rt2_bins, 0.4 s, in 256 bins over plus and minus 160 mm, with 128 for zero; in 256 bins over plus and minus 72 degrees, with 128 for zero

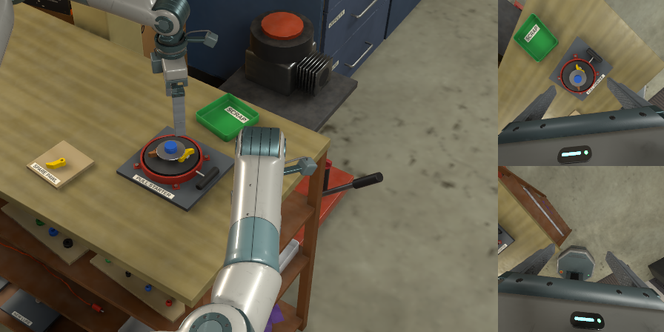R 604 12 261, 0 0 -100, 0 -100 0, 128. L 524 501 193, 0 0 -100, 0 -100 0, 128. Base. Camera 393 -851 1382, 15 69 -71, 98 -21 1

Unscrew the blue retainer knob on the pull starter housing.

0 128 128 128 128 128 128 0 128 128 128 128 128 128 0 150 136 120
